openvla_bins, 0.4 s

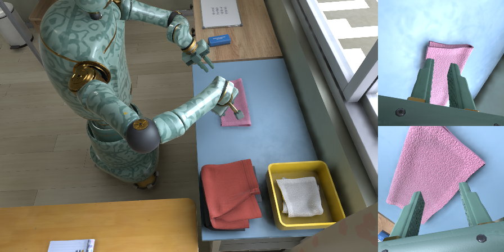R 150 -73 1015, 25 19 95, -60 80 0, 48. L 87 -256 1127, 62 49 61, 79 -40 -47, 20. Base. Camera 1695, -6 -55 -83

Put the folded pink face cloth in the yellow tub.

136 113 140 99 102 93 111 128 128 128 128 128 128 46 128 128 128
